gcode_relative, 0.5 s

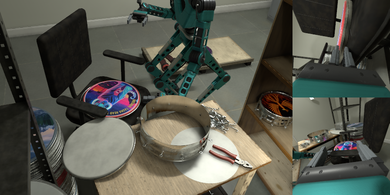R 378 -72 779, 53 84 -7, 85 -53 2, 94. L 438 354 471, 93 -37 -2, -2 1 -100, 16. Camera 852 1585 1628, -24 -71 -66, -95 30 3

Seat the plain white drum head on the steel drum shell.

T2 G91 G1 X-4.8 Y2.5 Z4.0 A0.1 B0.6 C0.5 S16.3
